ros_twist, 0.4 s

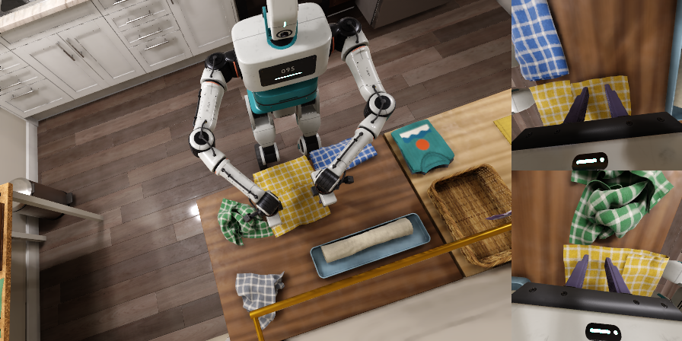R 566 -178 849, -6 -1 -100, -99 -11 6, 40. L 535 30 849, -6 0 -100, 99 11 -6, 40. Base. Camera 798 -135 1976, -36 -6 -93, 20 97 -14

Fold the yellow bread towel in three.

right_twist: {linear: {x: 0.118, y: 0.016, z: -0.054}, angular: {x: 0.03, y: -0.13, z: 0.00}}
right_gripper: {position: 0.043}
left_twist: {linear: {x: 0.111, y: 0.011, z: -0.056}, angular: {x: 0.01, y: -0.13, z: 0.00}}
left_gripper: {position: 0.043}
cmd_vel: {linear: {x: 0.000, y: 0.000}, angular: {z: 0.000}}
